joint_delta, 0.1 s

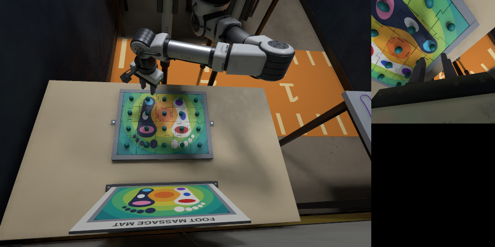R joints -27 109 83 137 72 80 -74, 469 -228 90, -1 -1 -100, -58 -81 2, 36. Torso joints 561. Base. Camera 918 -172 711, -43 13 -89, 4 99 12

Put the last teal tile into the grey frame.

R467496400521431559489500 B500500500
